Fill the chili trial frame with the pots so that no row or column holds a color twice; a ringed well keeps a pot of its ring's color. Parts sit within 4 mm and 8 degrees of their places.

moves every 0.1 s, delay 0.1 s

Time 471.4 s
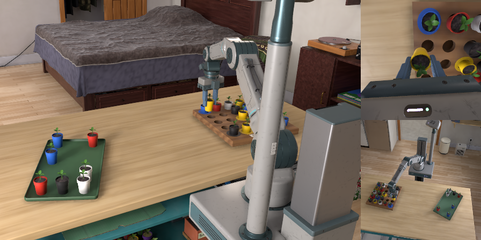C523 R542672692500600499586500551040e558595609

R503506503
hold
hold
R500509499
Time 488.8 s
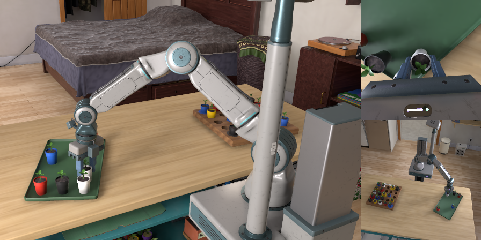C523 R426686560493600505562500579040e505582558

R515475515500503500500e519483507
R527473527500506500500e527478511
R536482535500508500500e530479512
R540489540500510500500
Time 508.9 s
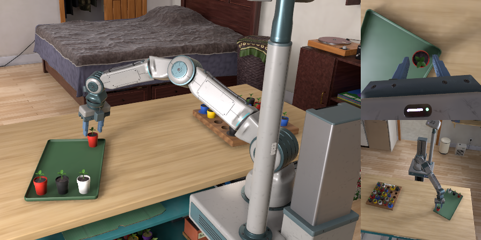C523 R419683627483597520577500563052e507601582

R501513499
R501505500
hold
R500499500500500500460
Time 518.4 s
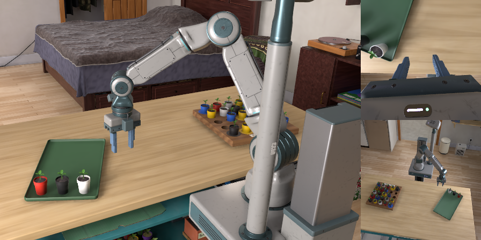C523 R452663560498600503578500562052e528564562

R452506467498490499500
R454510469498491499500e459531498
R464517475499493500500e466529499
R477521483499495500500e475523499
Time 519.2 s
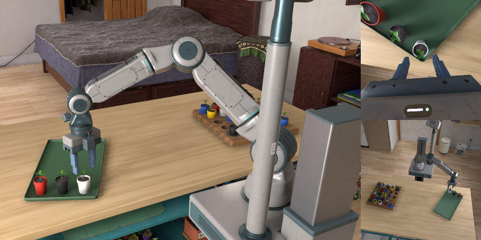C523 R429672543500600500567500575052e508579560

R500500500500500500500
hold
R499510501
R497528502
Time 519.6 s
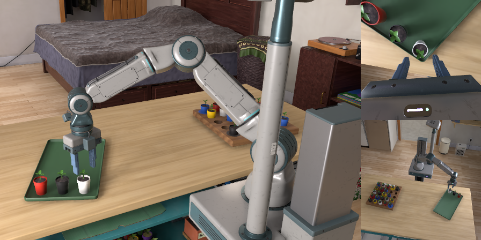C523 R428673543500600500567500575052e508580560

R497537502
R498532500
R500519500
R501509499
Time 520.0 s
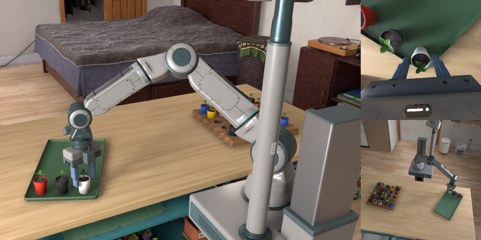C523 R428686544500600500567500575052e504585561

hold
R500499500
R500499500500500500460
R500500500500500500460
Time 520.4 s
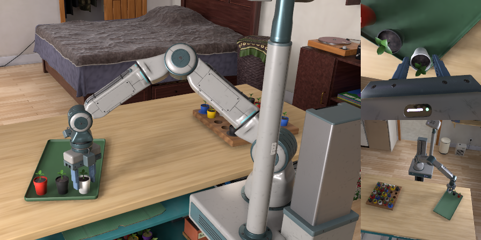C523 R428686544500600500567500575041e503585560

R500500500500500500460
hold
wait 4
R507487506
R515476514500501500500
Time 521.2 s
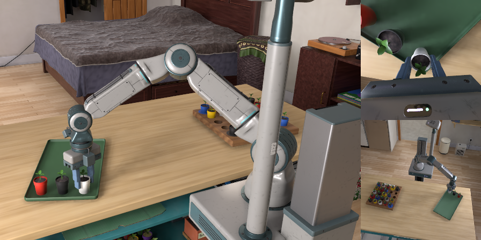C523 R428686544500600500567500575040e504584561

R528475525500502500500
R538485533500503500500e534477516
R543492537500504500500e536479518
R544495538500504499500
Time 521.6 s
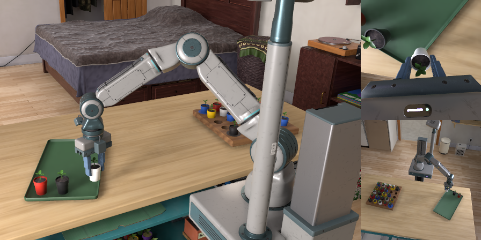C523 R437678553499600500568500573040e514576565

R543496538500504499500
R543496539500503499500
R543496539500503500500
R544496538500503500500
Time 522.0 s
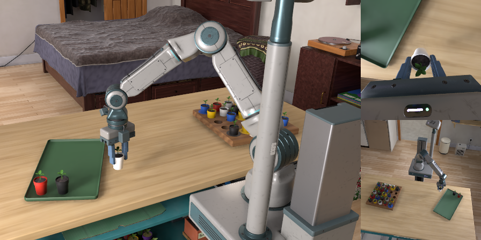C523 R457676571500600500572500569040e532567571

R543496538500504500500
R543496538500504500500e533490507
R543496538500504499500
R544496538500503499500
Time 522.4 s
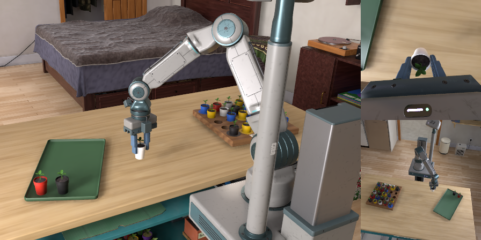C523 R474674588499600500576501565040e545562574

R543496538500503500500
R543496538500503500500
R543496539500504500500
R543496538500504499500
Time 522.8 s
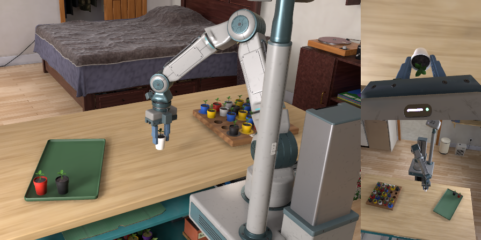C523 R492673604500600500579501562040e557560575

R543496538500504499500e525500506
R543496538500503500500
R543496539500503500500
R543496539500504500500
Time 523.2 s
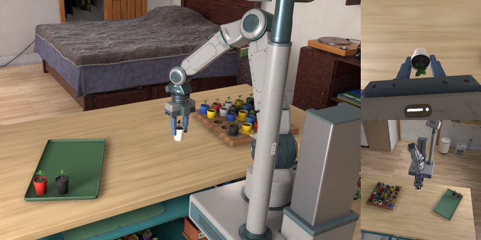C523 R509671620500600500582500557040e567560578

R542496538500504500500
R543496538500504500500
R543496538501503500500e521507510
R543497539501503500500e522509512
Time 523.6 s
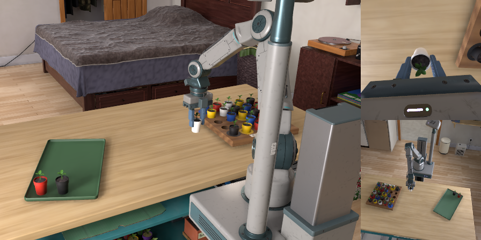C523 R527669637500600499585501553040e575562581

R543497539500503500500
R543497539500504500500
R542500538500504500500
R541505536501503500500
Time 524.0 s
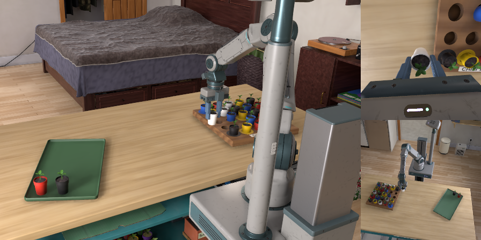C523 R544668653500600499587501549040e583567587

R533513529500503499500
R522518520
R510514509
R503506503501500500500
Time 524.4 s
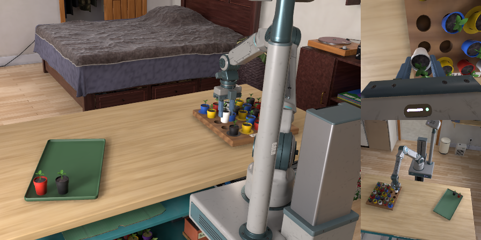C523 R556674664500600499589500546040e586573594

hold
hold
R500509500
R501518500
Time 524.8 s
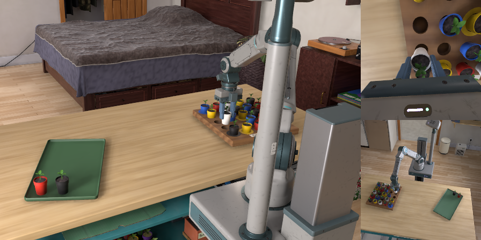C523 R556675665500600500589500546040e586574594

R501524501e504511510
R501522501500500500512
R501515500
hold
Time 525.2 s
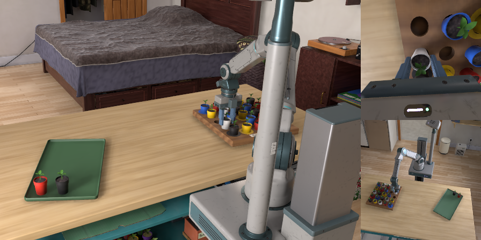C523 R557684665500600499589500546052e587578598

hold
hold
hold
R500482500
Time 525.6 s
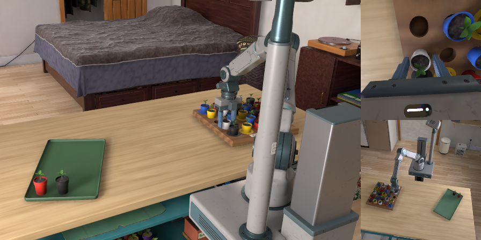C523 R557684665500600500589500546052e587578598

R499463499
R495449495
R488450490500499500500
R475460480500498500500
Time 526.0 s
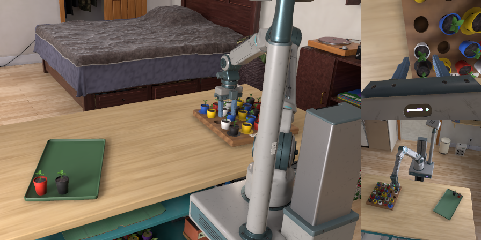C523 R555669664500600500589500546052e586572592

R462475470500497500500e487481478
R455489464500497500500
R454497464500497500500
R454500464499496500500
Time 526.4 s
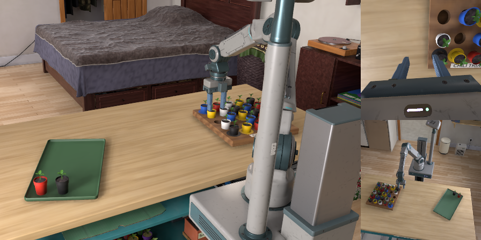C523 R538660649500600501587500550052e579563581

R454501463499496500500
R454502463500496500500
R454502463500497500500
R454502463500497500500e483496494
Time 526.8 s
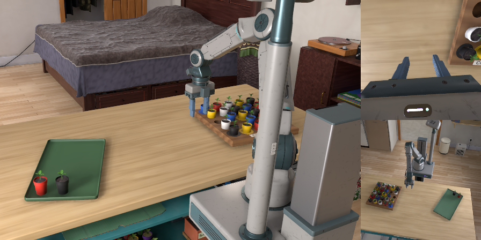C523 R519661633500600500584500554052e571559576

R454501463500496500500
R455501463500496500500
R453501463500497500500
R454502463499497501500
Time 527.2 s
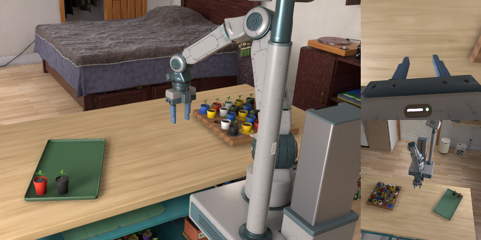C523 R500661618501600501581499558052e563558574

R454502464499496501500
R455502464500496500500
R454501463500496500500e475506501
R454501463500497500500e474508502
